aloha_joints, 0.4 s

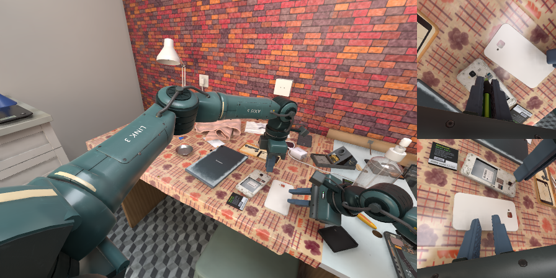R joints 67 26 -75 90 -104 46 -56, 539 48 46, 29 69 -66, 82 18 55, 18. L joints 100 18 -110 57 -73 81 -27, 601 146 73, 1 0 -100, -89 -45 -1, 11. Torso joints 252. Base. Head 35 30. Camera 103 52 454, 71 49 -51, 57 -82 0
[1.740, 0.310, -1.918, 0.991, -1.276, 1.409, -0.470, 0.10, 1.169, 0.456, -1.312, 1.576, -1.814, 0.802, -0.973, 0.17, 0.252, 0.000, 0.000, 0.000, 0.611, 0.532]

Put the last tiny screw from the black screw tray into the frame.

[1.789, 0.323, -2.011, 1.055, -1.204, 1.354, 0.435, 0.00, 1.247, 0.462, -1.363, 1.569, -1.772, 0.914, -1.233, 0.17, 0.254, 0.000, 0.000, 0.000, 0.610, 0.532]
